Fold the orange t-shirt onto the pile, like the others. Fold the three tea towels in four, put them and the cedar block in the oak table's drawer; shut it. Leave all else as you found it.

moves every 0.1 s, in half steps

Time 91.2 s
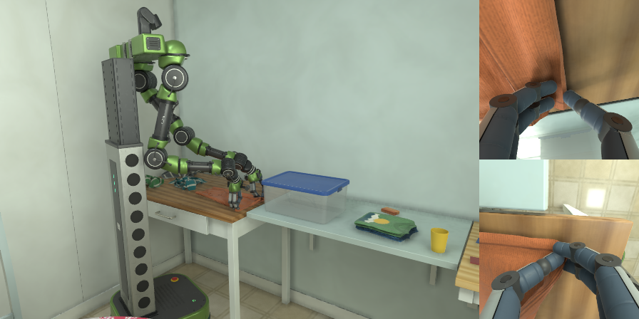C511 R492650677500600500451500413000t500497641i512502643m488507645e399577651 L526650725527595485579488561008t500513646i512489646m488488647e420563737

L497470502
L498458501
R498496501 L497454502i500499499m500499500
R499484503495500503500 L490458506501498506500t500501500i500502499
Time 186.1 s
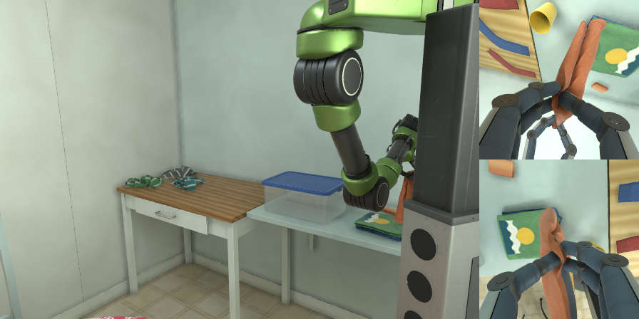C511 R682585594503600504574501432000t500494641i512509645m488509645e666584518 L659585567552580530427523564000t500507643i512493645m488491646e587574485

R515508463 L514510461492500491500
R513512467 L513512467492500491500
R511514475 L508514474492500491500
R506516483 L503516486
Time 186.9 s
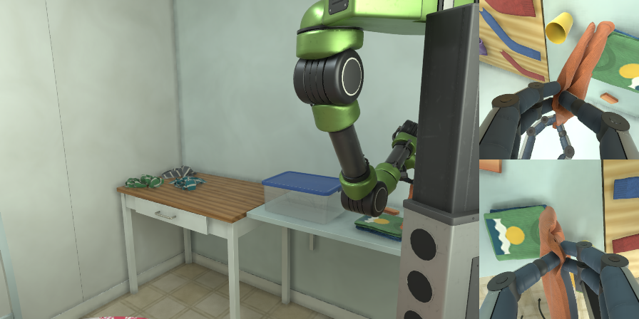C511 R685591588503600504574501432000t500494641i512509645m488509645e665586511 L662590561558578525429532563000t500507643i512493645m488491646e585577482

R499518498 L498518497
R500512500 L500514500
R502510503 L502510503
R503506510 L504506511
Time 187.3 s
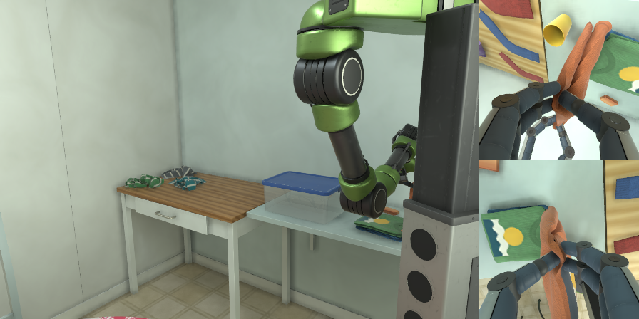C511 R685594588503600504574501432000t500494641i512509645m488509645e665586510 L662593561557578524429532563000t500507643i512493645m488491646e584577482

R505504516 L505504516
R506502522 L506502522
R507502524 L507504524
R506502526 L505502525
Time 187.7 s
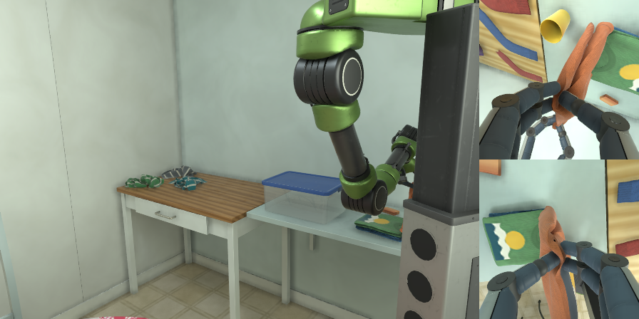C511 R686595592503600504574500432000t500494641i512509645m488509645e665586512 L663594565557578524429532563000t500507643i512493645m488491646e585576484

R504502526 L503502524
R499504522 L499504522
R496504516 L494506517
R494502510 L494502510
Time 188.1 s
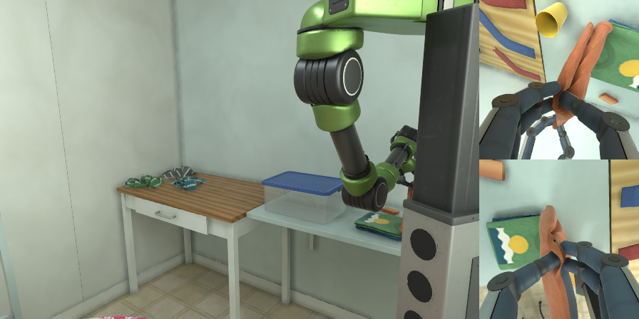C511 R686596596503600504574500432000t500494641i512509645m488509645e666585515 L664595569557578524429532563000t500507643i512493645m488491646e586574486

hold
hold
hold
hold
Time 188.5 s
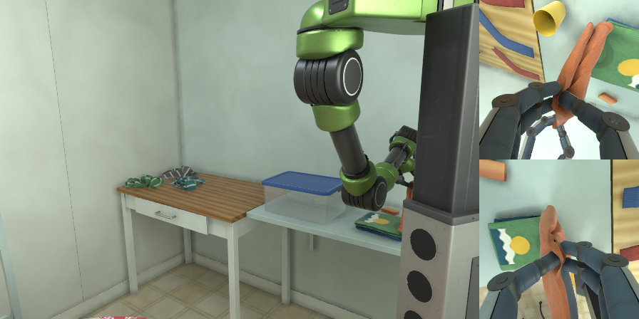C511 R686596597503600504574501432000t500494641i512509645m488509645e666585515 L663595570557578524429532563000t500507643i512493645m488491646e586574487

hold
hold
hold
hold
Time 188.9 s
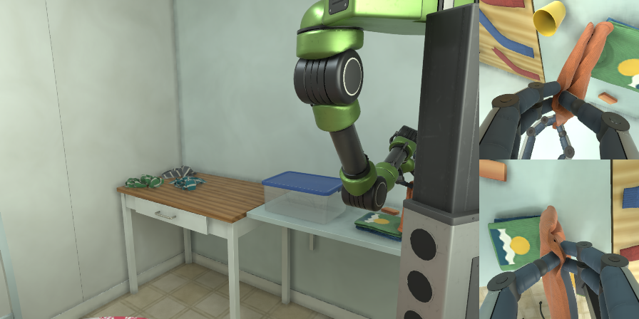C511 R686596597503600504574501432000t500494641i512509645m488509645e666585515 L663595570557578525429532563000t500507643i512493645m488491646e586574487

hold
hold
hold
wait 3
R492500502499500498500 L492502502
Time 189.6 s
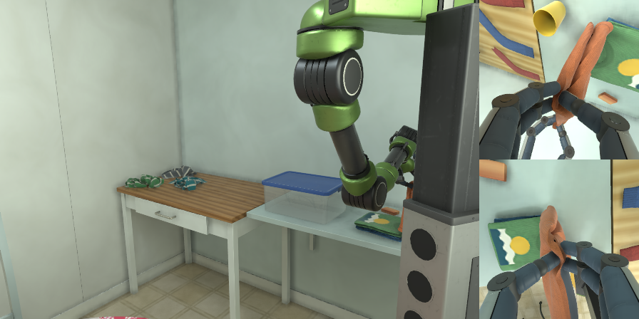C511 R686596597503600504574501432000t500494641i512509645m488509645e666585515 L663595570557578525429532563000t500507643i512493645m488491646e586574486

R483504510497500495500 L484506508
R474510518496500493500 L473510516
R463512524496500493500 L465514523
R459516529496500493500 L457516530
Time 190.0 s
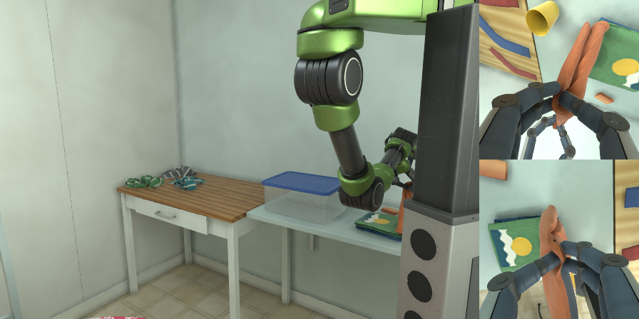C511 R682598600506600502573496432000t500494641i512509645m488509645e665584517 L659597573558578524429532563000t500507643i512493645m488491646e585574487

R455518534496500493500 L455518534
R452520536494500494500 L452518536
R450520537494500494500 L450520537
R448520538497500495500 L450522537
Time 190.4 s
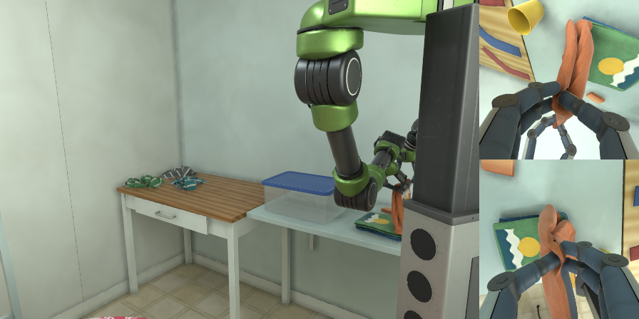C511 R674601606510599498573491432000t500494641i512509645m488509645e662583520 L652601579558578524429533563000t500507643i512493645m488491646e581575489

R448522538497500495500 L450524537
R450524537496500493500 L452524536
R453524535496500493500 L453526535
R457526533496500493500 L457528533
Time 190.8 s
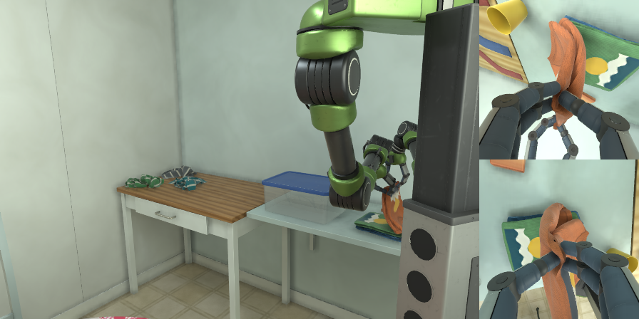C511 R667605613514599495573487433000t500494641i512509645m488509645e660582524 L644605586558578524429533563000t500507643i512493645m488491646e578575491

R460530531496500493500 L457530530
R460534531496500493500 L461534528501500497500
R460538531496500493500 L459538529
R459542529495500491500 L461542528
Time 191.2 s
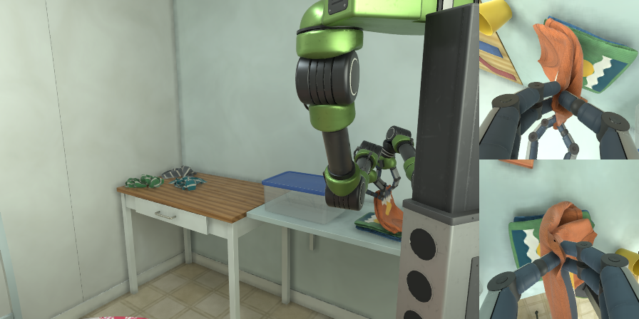C511 R660612618517598492572482433000t500494641i512509645m488509645e657580528 L638611591558578524430533563000t500507643i512493645m488491646e575576492

R461542528493500492500 L461542528499498498500
R463542527495500491500 L464544526
R466544525494500494500 L466542525499500498500
R468542521496500493500 L468542521499500498500
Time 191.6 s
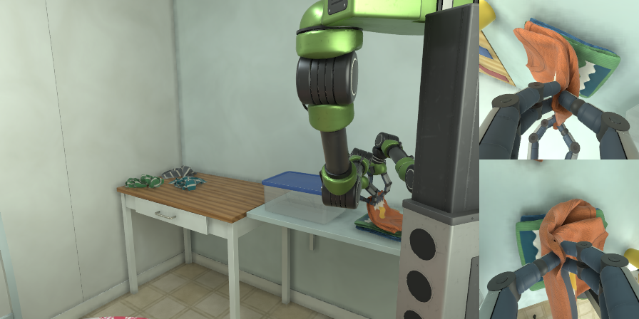C511 R654619623522597488571476434000t500494641i512509645m488509645e654578532 L632619596559577524430534562000t500507643i512493645m488491646e573575494

R472540519496500493500 L472540519499500498500
R474538515496500493500 L475538517
R477536516496500493500 L478536513499500498500
R480534514496500493500 L479534512
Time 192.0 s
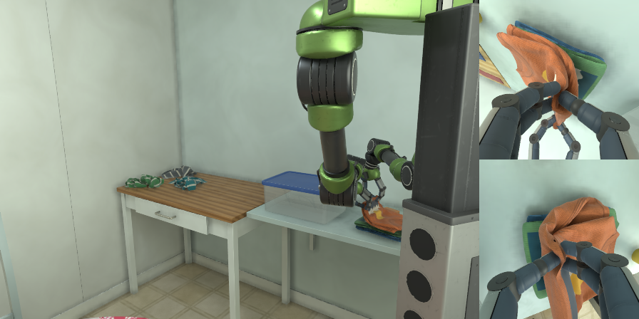C511 R651626626526596485570471435000t500494641i512509645m488509645e652576536 L628625599560577523430536562000t500507643i512493645m488491646e571575496

R481532511496498493500 L481534511499500498500
R482530513496500493500 L483532510499500498500
R483532510496500493500 L483532510
R483530510495500496500 L485530509499500498500
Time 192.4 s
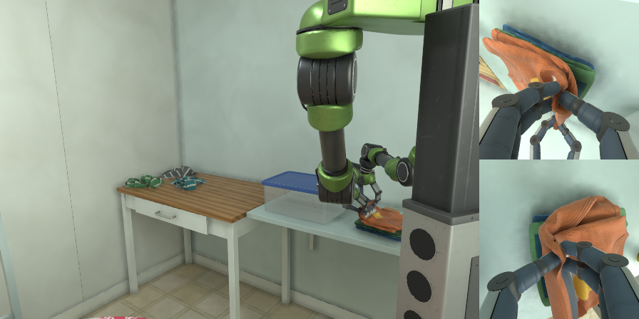C511 R648631628529594483569467436000t500494641i512509645m488509645e650574539 L625631601560577522431537562000t500507643i512493645m488491646e570574498

R485530509495500496500 L485530509
R488530507494500494500 L487530505499500498500
R490528506496500493500 L489528504
R490528503496500493500 L490528503499498498500
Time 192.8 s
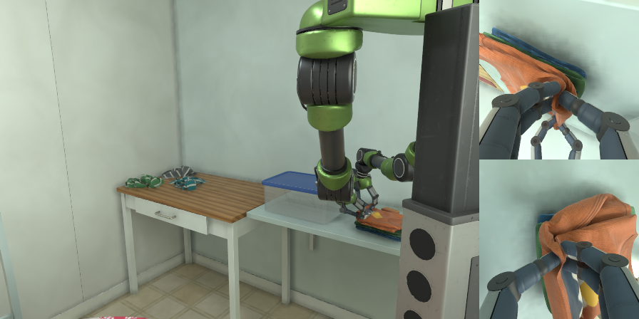C511 R646637630532592480568462437000t500494641i512509645m488509645e648571544 L624636603561576522431538562000t500507643i512493645m488491646e570572500

R494524501497500495500 L492524502
R496516500 L496518500
R499508498499498498500
hold
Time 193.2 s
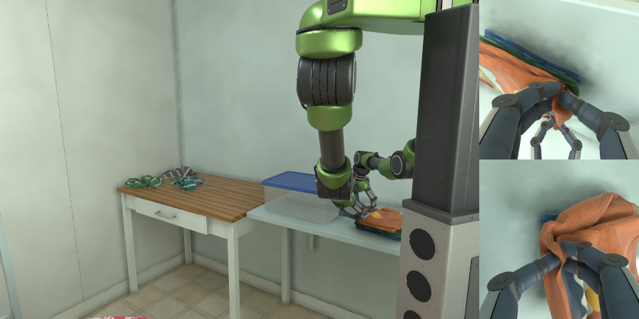C511 R645639630534592478567460437000t500494641i512509645m488509645e647569546 L623639603561576522431538561000t500507643i512493645m488491646e570572501

hold
hold
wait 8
R505484492504502502500 L503482493
R510466489506502506500 L507464491
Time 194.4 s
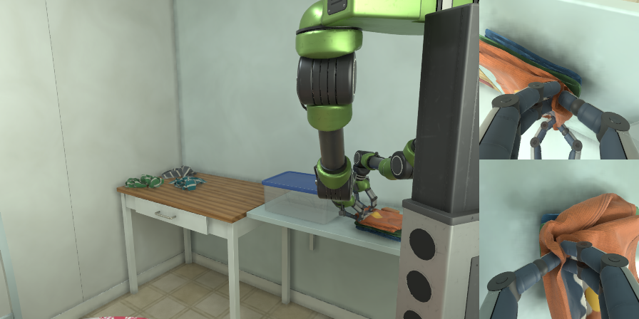C511 R646638630534592479567461437000t500494641i512509645m488509645e647569546 L623638603561576522431538561000t500507643i512493645m488491646e570572501

R514452485507500508500 L511450487501500502500
R516444484508500509500 L514444485
R518444483508500509500 L516444484504502502500
R518444483508500509500 L518446483
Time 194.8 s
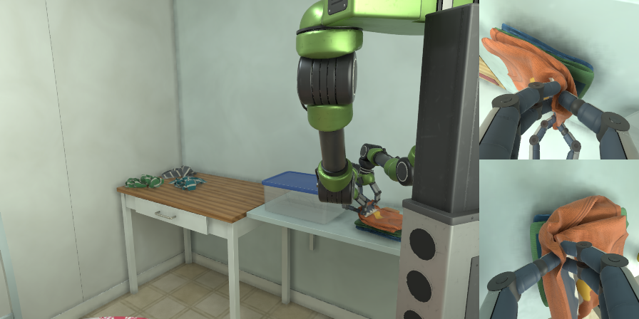C511 R648630628529594484569468435000t500494641i512509645m488509645e650573540 L626630601560576522430537562000t500507643i512493645m488491646e570574498

R519446482507500508500 L519446482
R518446480507500508500 L519446482501500502500
R522446478505500509500 L520444479
R525446476505500509500 L523446477502500503500
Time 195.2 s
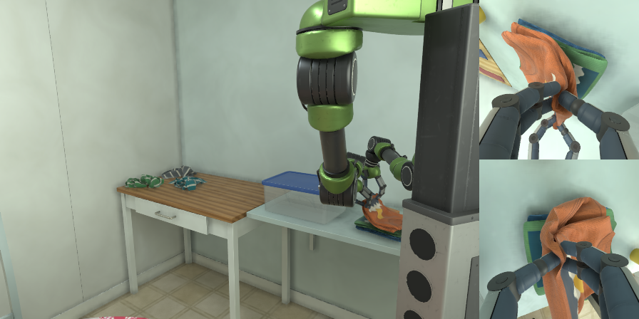C511 R651623626525596487570473434000t500494641i512509645m488509645e652576535 L628622599560577523430536562000t500507643i512493645m488491646e571575496

R526446473507500508500 L526444473
R528448469507500508500 L527444472
R530448468507500508500 L530444468501500502500
R532448467504500507500 L532444467
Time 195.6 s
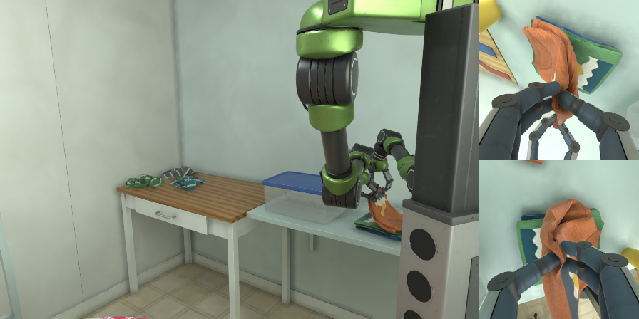C511 R656613621520598491572480433000t500494641i512509645m488509645e654579531 L634612594559578524430534562000t500507643i512493645m488491646e573575494

R533448466504500507500 L531446465503500501500
R532450464504500507500 L532446464503500501500
R534452463507500508500 L532448464
R532452464507500508500 L532448464501500502500
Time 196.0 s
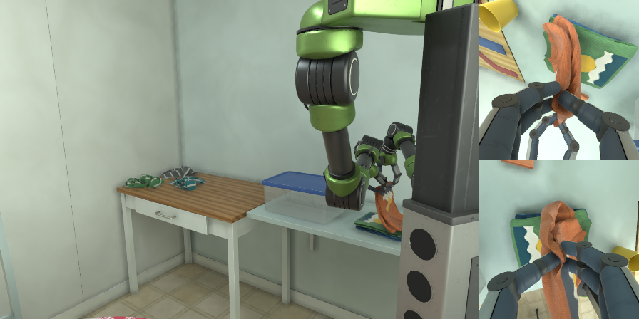C511 R662605616515599494573485433000t500494641i512509645m488509645e657580528 L639604588558578525429533563000t500507643i512493645m488491646e575576492

R532454464507500508500m500481490 L531448465
R531454463504500507500 L531448463
R532454460506500506500 L530448461
R533452457506500506500 L531448458
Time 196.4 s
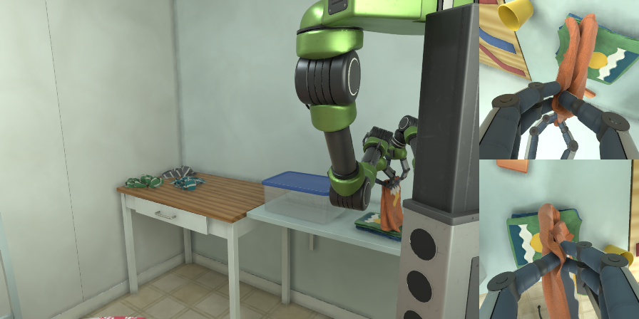C511 R667598610511599498573490433000t500494641i512509645m488509645e660582525 L645595583558578525429532563000t500507643i512493645m488491646e578575491

R532452455507500508500 L531448458
R532454455505500509500 L530448456
R530458456505500509500 L530452456
R526462459504500507500 L525458457
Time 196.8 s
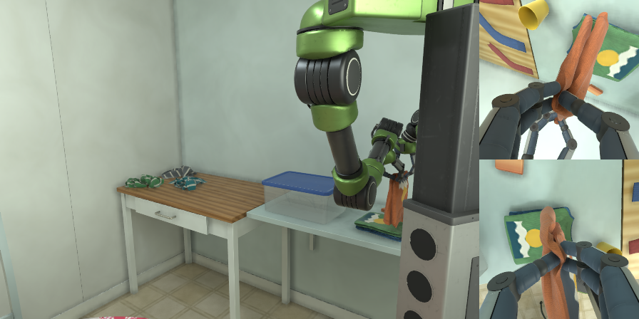C511 R672591603507600502573496432000t500494641i512509645m488509645e662583521 L650587576558578525429532563000t500507643i512493645m488491646e581575490

R523470461506500506500 L523466461
R520478463506500506500 L520474463
R516486465 L516480465
R514490468502500503500 L511486468
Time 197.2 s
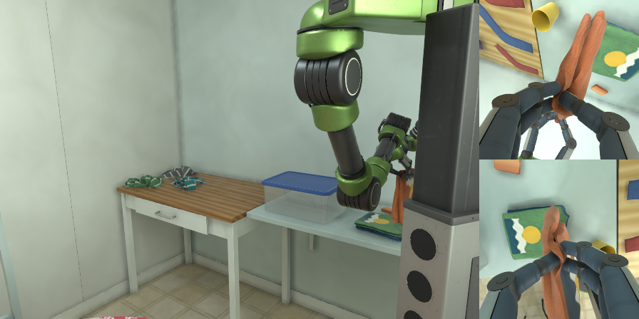C511 R676587597504600504574500432000t500494641i512509645m488509645e664584518 L653583570558578525429532563000t500507643i512493645m488491646e583575488

R510494471 L509490469
R509496472 L509492472
R506498471 L506494471
R505496474 L504494472
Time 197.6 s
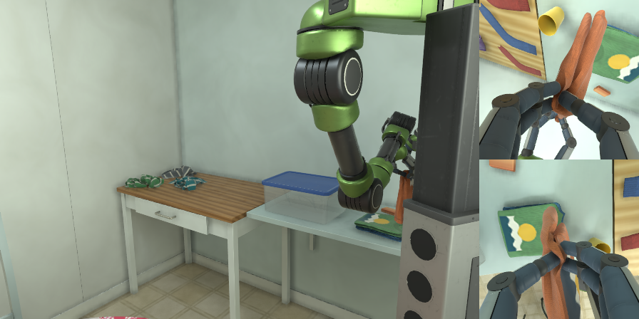C511 R677587594503600505574501432000t500494641i512509645m488509645e664585515 L654582567557578525429532563000t500507643i512493645m488491646e584575486

R503498475 L502494473
R500498477 L500496477
R499498482 L499498482
hold
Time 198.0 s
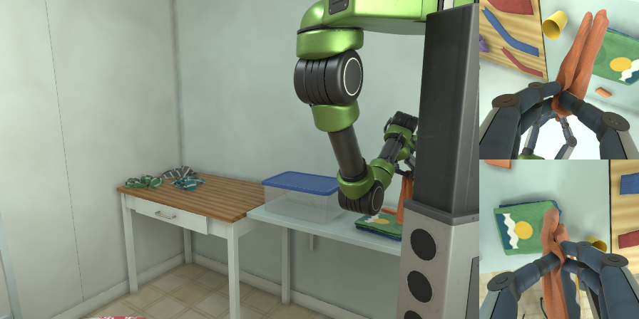C511 R678587590503600505574501432000t500494641i512509645m488509645e664586513 L655582563558578525429532563000t500507643i512493645m488491646e583576484

hold
hold
hold
hold
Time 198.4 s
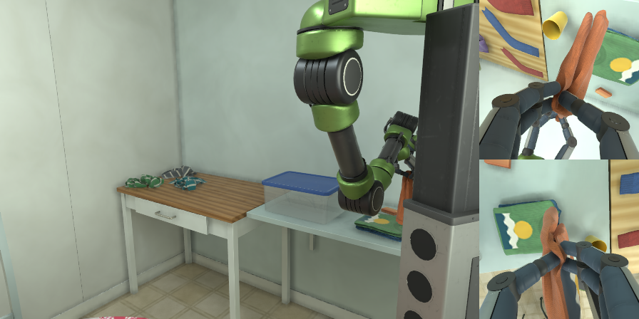C511 R678587590503600504574501432000t500494641i512509645m488509645e664586513 L655582563558578525429533563000t500507643i512493645m488491646e583576484

hold
hold
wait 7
R494502501 L494502501
R489506504 L489506504
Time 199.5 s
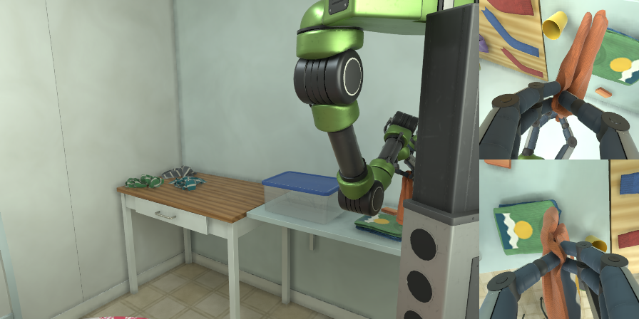C511 R677587590503600504574501432000t500494641i512509645m488509645e664586513 L655582563558578525429532563000t500507643i512493645m488491646e583576484

R486512508 L486510508
R488512507 L485512506
R491512505 L489512504
R492512502 L492512502
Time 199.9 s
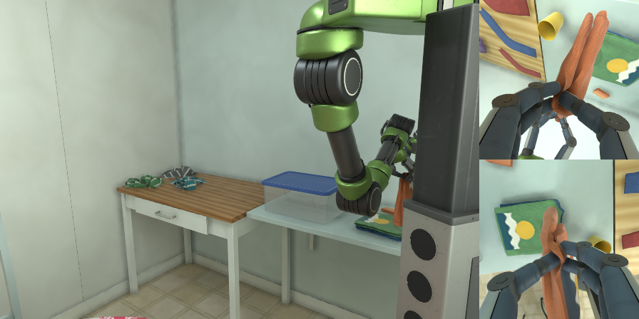C511 R675589592503600504574501432000t500494641i512509645m488509645e663586513 L653585564558578525429533563000t500507643i512493645m488491646e582577484

R496512500 L496512500
R496514498 L497514499
R498514497 L498514497
R498516497 L498516497
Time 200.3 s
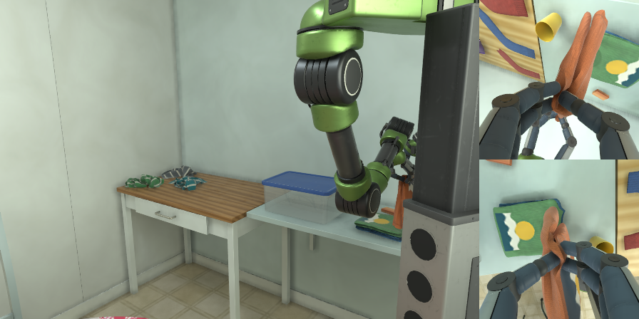C511 R675592592503600504574501432000t500494641i512509645m488509645e662586511 L652587565558578525429533563000t500507643i512493645m488491646e581578483

R499514498 L498514497
R499512498 L499512498
R501508502 L500508500
R504506502 L504506502
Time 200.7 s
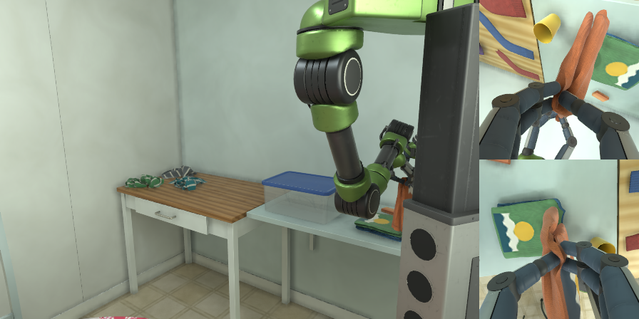C511 R675594592503600504574501432000t500494641i512509645m488509645e662587510 L653589565558578525429533563000t500507643i512493645m488491646e580578483

R507506508 L507504508
R512506512 L512502512
R515504517 L514502515
R516504519 L516502519
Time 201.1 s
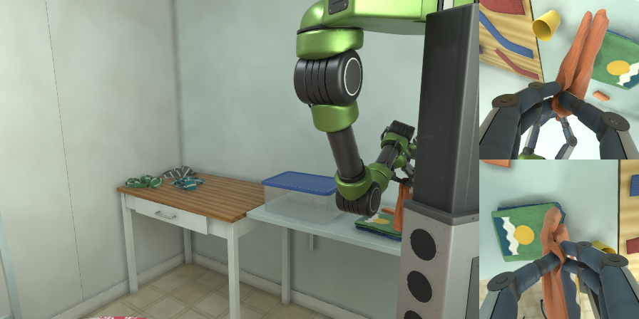C511 R677596594503600504574501432000t500494641i512509645m488509645e662586511 L655590567558578525429533563000t500507643i512493645m488491646e582577484

R517502520 L516502519
R516502519 L516502519
R517500518 L515502517
R515500517 L514500515
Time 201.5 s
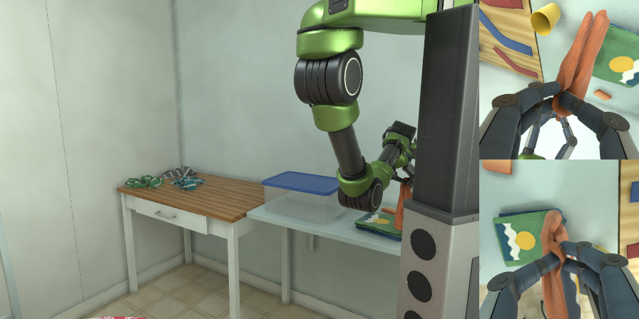C511 R680596598503600504574501432000t500494641i512509645m488509645e664585514 L658591571558578525429533563000t500507643i512493645m488491646e584575487

R514502515 L513500513
R513502513 L513500513
R513500513 L514500515
R514500515 L514498515
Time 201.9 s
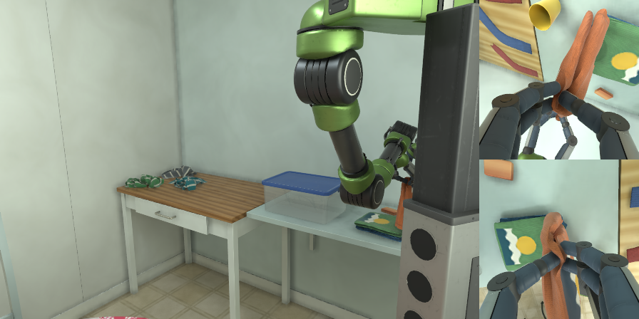C511 R682597601503600504574501432000t500494641i512509645m488509645e665584516 L660591574558578525429533563000t500507643i512493645m488491646e586573489

R514500515 L511500514
R513500513 L511500514
R508498509
L504498502
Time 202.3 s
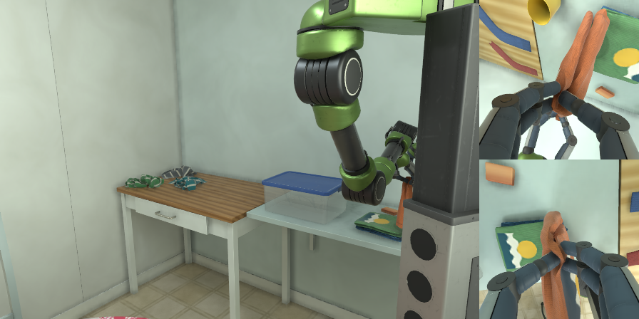C511 R685597603503600504574501432000t500494641i512509645m488509645e667583519 L662592576558578525429533563000t500507643i512493645m488491646e587571491

hold
hold
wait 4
R499500498499500498500 L496504498
R496504498 L495510499
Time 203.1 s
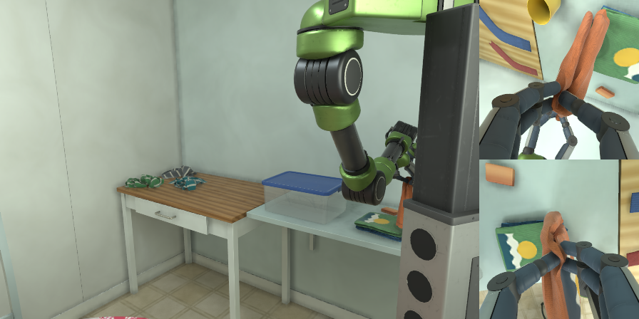C511 R685597603503600504574500432000t500494641i512509645m488509645e667583519 L662592576558578525429532563000t500507643i512493645m488491646e587571491

R493506500498500497500 L493516500
R489508502498500497500 L491518501
R489508504498500497500 L489518502
R487508505498500497500 L486518504
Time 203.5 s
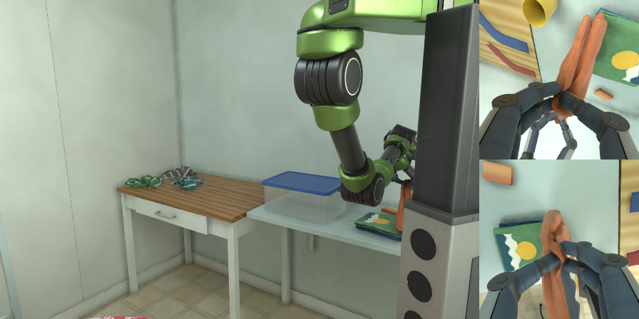C511 R683599604505600503574498432000t500494641i512509645m488509645e666583519 L661595577558578525429533563000t500507643i512493645m488491646e586572490

R485510506497500495500 L484518508
R482510509497500495500 L480518510
R475510513497500495500 L475518513
R469510518497500495500 L471518517
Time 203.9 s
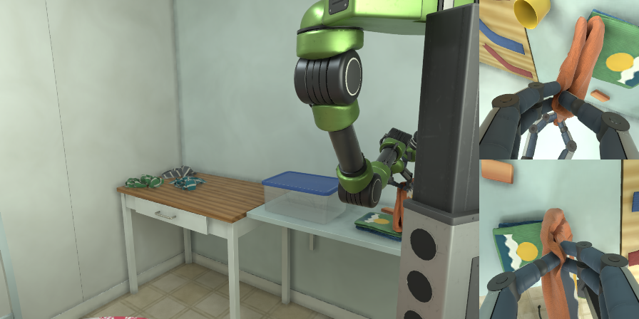C511 R680601606508600501573495432000t500494641i512509645m488509645e665583520 L658598579558578525429532563000t500507643i512493645m488491646e585573490

R465512523494500494500 L466516521
R462512525494500494500 L463518524
R460514526 L460518526
R458514527497500495500 L458518527
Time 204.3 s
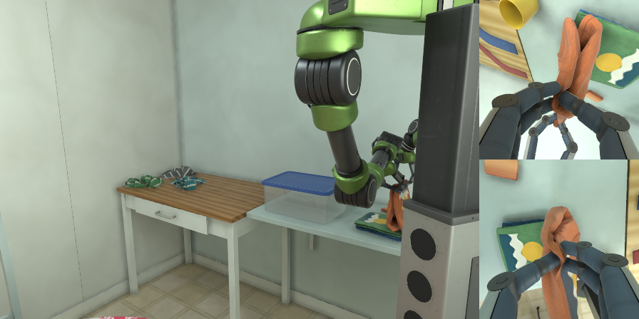C511 R674603610511599497573490432000t500494641i512509645m488509645e663582523 L652602584558578525429533563000t500507643i512493645m488491646e582574491

R458516527497500495500 L458520527
R458518527496500493500 L460522526
R460522526496500493500 L460524526
R459524529496500493500 L460526526
